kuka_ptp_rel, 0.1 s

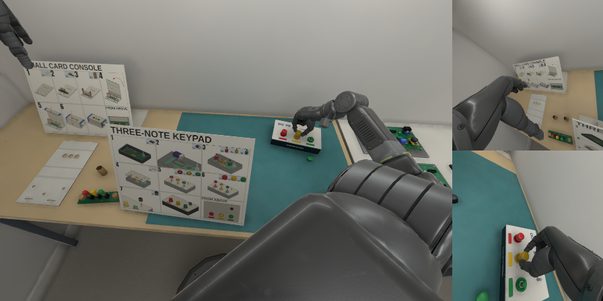R joints -24 51 38 88 75 -64 -37, 319 -597 77, 1 -1 -100, 99 15 1, 9, tips 16 29 124, 16 60 126, 7 45 63, -10 43 56, -22 42 51. L joints 88 1 -33 65 27 -108 31, 602 59 467, 0 0 -100, -100 0 0, 96, tips 15 12 123, 21 -106 124, 4 -106 125, -13 -107 122, -28 -104 102. Torso joints 362. Base. Head -35 52. Camera 55 -46 644, 50 -35 -79, -57 -82 0

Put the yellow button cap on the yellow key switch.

R: PTP_REL {A1 0.06, A2 -0.15, A3 -0.18, A4 -0.21, A5 -0.03, A6 0.20, A7 -0.26}
R: GRIP(0.0)
